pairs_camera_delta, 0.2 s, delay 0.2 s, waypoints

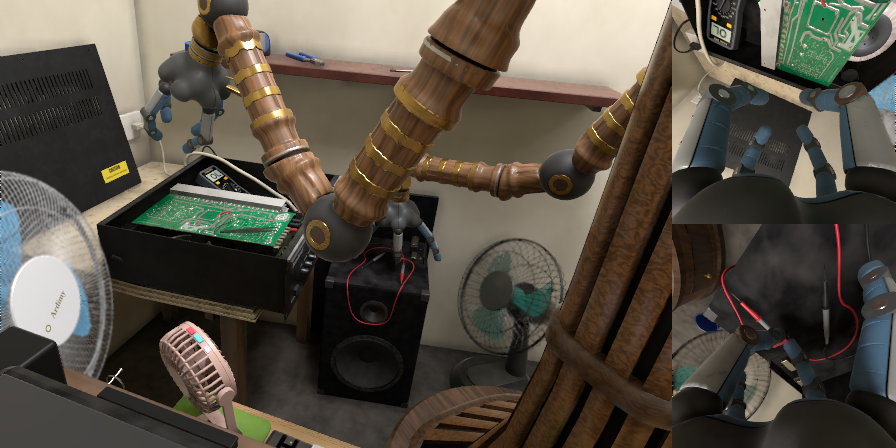R 179 93 1396, 4 91 42, 10 -42 90, 3, tips 0 -10 178, 124 0 173, 0 12 177, -116 0 177. L -320 -190 969, -47 61 63, 58 76 -29, 67, tips 0 43 179, 43 0 179, 0 -43 179, -43 0 179. Camera 1189, 7 -89 -46

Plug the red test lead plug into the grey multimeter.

R: position x=+2 y=-28 z=-15 rotation rx=-0.1 ry=+0.0 rz=-0.3 grip=-3 thumb thumb_x=+0 thumb_y=+22 thumb_z=-16 index index_x=-8 index_y=+0 index_z=+4 middle middle_x=-1 middle_y=-32 middle_z=-24 ring ring_x=+0 ring_y=+0 ring_z=+0 | L: position x=+0 y=+1 z=+0 grip=+1 thumb thumb_x=+0 thumb_y=+0 thumb_z=+0 index index_x=+0 index_y=+0 index_z=+0 middle middle_x=+0 middle_y=+0 middle_z=+0 ring ring_x=-1 ring_y=+0 ring_z=+0
